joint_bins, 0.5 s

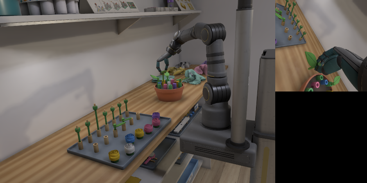R joints 49 -1 7 102 37 65 -76, 410 -177 223, 0 0 -100, 93 37 0, 7, tips 13 29 104, 20 49 105, 5 48 105. Torso joints 538. Base. Camera -167 1029 524, 51 -81 -30, -85 -51 -8

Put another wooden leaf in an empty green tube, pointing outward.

138 155 115 106 128 127 125 0 128 128 128 128 128 128 128 128 128 128 128 128 128
